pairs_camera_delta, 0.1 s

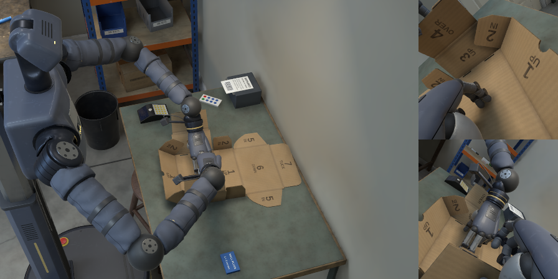R -18 112 1809, -2 45 89, -9 -89 45, 29, tips 16 17 107, 16 77 108, 6 43 74, -10 40 66, -21 39 60. L -48 95 1987, 2 68 73, -26 -71 66, 79, tips 16 2 124, 24 -93 125, 7 -91 124, -10 -41 64, -22 -39 58. Base. Camera 1543, 0 -68 -74

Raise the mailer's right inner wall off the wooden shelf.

R: position x=+9 y=+26 z=-25 rotation rx=-1.8 ry=+0.1 rz=-0.1 thumb thumb_x=+0 thumb_y=+0 thumb_z=+0 index index_x=+0 index_y=+0 index_z=+0 middle middle_x=+0 middle_y=+0 middle_z=+0 little little_x=+0 little_y=+0 little_z=+0 | L: position x=-2 y=+6 z=+10 rotation rx=+0.2 ry=-0.3 rz=+0.5 grip=-2 thumb thumb_x=-1 thumb_y=-3 thumb_z=+1 index index_x=+0 index_y=+1 index_z=+1 middle middle_x=+0 middle_y=-2 middle_z=+1 ring ring_x=+0 ring_y=+0 ring_z=-1 little little_x=+0 little_y=+0 little_z=+0 | base forward=+0 left=+0 turn_left=+0.0
